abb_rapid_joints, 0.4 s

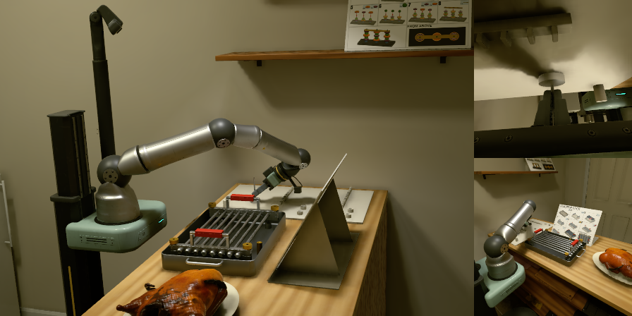R joints -14 67 41 64 -3 96 47, 423 369 44, -78 0 -63, 0 -100 1, 3. Torso joints 497. Base. Camera 1052 -1711 690, -31 92 -23, 95 31 -4
MoveAbsJ [-13.9,67.4,40.6,64.0,-2.7,96.0,47.5], vmax, fine, tool0;
g_MoveTo 2.8;
Set_torso [496.7];
Set_base [0.0,0.0,0.0];

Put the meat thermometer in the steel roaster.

MoveAbsJ [-13.0,58.7,39.9,74.0,-6.7,84.1,48.5], vmax, fine, tool0;
g_MoveTo 0.0;
